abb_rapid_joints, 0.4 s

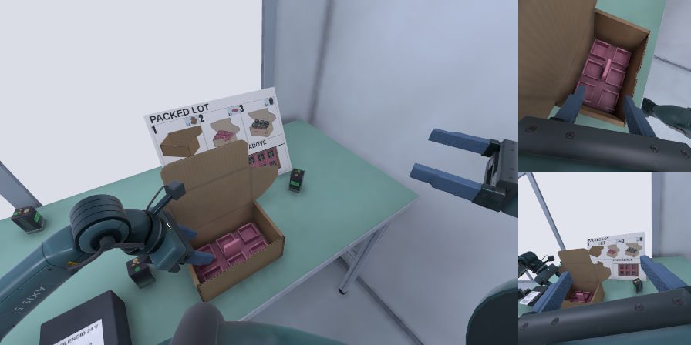R joints -15 25 59 136 -73 75 -34, 334 -338 356, 79 61 -7, 61 -79 1, 110. L joints 34 36 -48 125 -127 81 2, 389 50 135, 23 -48 -84, -89 -45 1, 61. Torso joints 486. Base. Camera 111 -18 571, 73 -16 -67, -21 -98 0
T_ROB_R: MoveAbsJ [-14.8,25.5,58.9,135.6,-73.1,74.8,-34.2], vmax, fine, tool0;
T_ROB_R: g_MoveTo 110.0;
T_ROB_L: MoveAbsJ [34.0,35.6,-48.2,125.0,-126.6,80.9,1.6], vmax, fine, tool0;
T_ROB_L: g_MoveTo 60.9;
Set_torso [485.9];
Set_base [0.0,0.0,0.0];

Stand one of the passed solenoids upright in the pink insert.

T_ROB_R: MoveAbsJ [-14.8,25.5,58.9,135.7,-73.2,74.8,-34.2], vmax, fine, tool0;
T_ROB_L: MoveAbsJ [22.8,54.9,-39.5,136.3,-124.8,76.4,8.0], vmax, fine, tool0;
T_ROB_L: g_MoveTo 63.9;
